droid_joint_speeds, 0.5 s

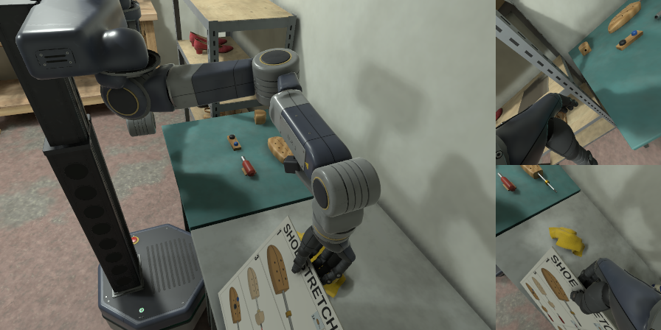R joints 28 99 95 66 -94 -94 -105, 307 -602 1045, -49 -5 -87, 85 21 -49, 0, tips 17 40 123, 21 53 125, 4 49 123, -12 46 120, -28 50 109. L joints 90 -14 -6 122 36 -101 -75, 218 380 864, 0 0 -100, -100 0 0, 96, tips 15 12 123, 21 -106 124, 4 -106 125, -13 -107 122, -28 -104 102. Torso joints 625. Base. Camera 89 -847 1556, 29 70 -65, 94 -35 4

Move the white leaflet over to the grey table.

[-0.23, 0.03, -0.01, 0.29, -0.05, 0.00, -0.18, 1.00, 0.000, 0.000, 0.000, 0.000, 0.000, 0.000, 0.000, 0.000, 0.000, 0.000, 0.000, 0.000, 0.000, 0.000, 0.000, 0.00, 0.00, 0.00, 0.00, 0.00, 0.00, 0.00, 0.00, 0.000, 0.000, 0.000, 0.000, 0.000, 0.000, 0.000, 0.000, 0.000, 0.000, 0.000, 0.000, 0.000, 0.000, 0.000, 0.000, 0.000, 0.000, 0.000]
